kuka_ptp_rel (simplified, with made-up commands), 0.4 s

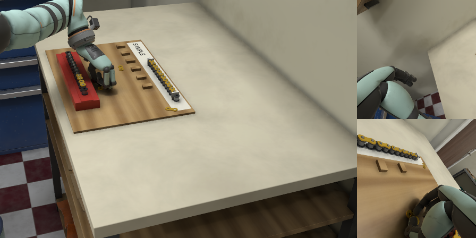R joints 17 76 -23 112 81 -123 159, 396 -497 836, 0 0 -100, 8 -100 0, 0, tips 15 28 90, 16 46 92, 6 37 59. L joints 131 36 -82 95 121 -102 119, 466 -56 1175, 0 0 -100, -100 0 0, 81, tips 13 10 103, 18 -89 104, 3 -90 105. Torso joints 227. Camera -212 -1378 1426, 59 60 -54, 73 -69 4

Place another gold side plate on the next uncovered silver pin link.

R: PTP_REL {A1 -4.09, A2 4.75, A3 5.86, A4 6.09, A5 0.87, A6 2.97, A7 -6.59}
R: GRIP(0.4)
R: SET_middle({middle_x 0.0, middle_y 0.0, middle_z -1.2})
